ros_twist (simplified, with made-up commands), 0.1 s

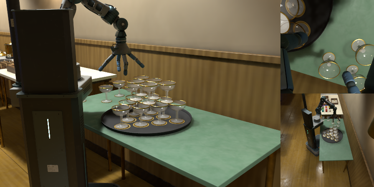R 348 -236 918, 0 0 -100, 92 40 0, 105, tips 0 -62 157, 126 0 136, 0 61 157, -126 0 136. Base. Camera -1318 -444 1227, 96 6 -26, 6 -100 -2

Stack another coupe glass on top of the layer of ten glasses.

twist: {linear: {x: 0.150, y: 0.150, z: -0.097}, angular: {x: -0.09, y: 0.01, z: 0.35}}
gripper: {position: 0.105}
thumb: {thumb_x: 0.000, thumb_y: 0.000, thumb_z: 0.000}
index: {index_x: 0.000, index_y: 0.000, index_z: 0.000}
middle: {middle_x: 0.000, middle_y: 0.000, middle_z: 0.000}
ring: {ring_x: 0.000, ring_y: 0.000, ring_z: 0.000}
cmd_vel: {linear: {x: 0.000, y: 0.000}, angular: {z: 0.00}}
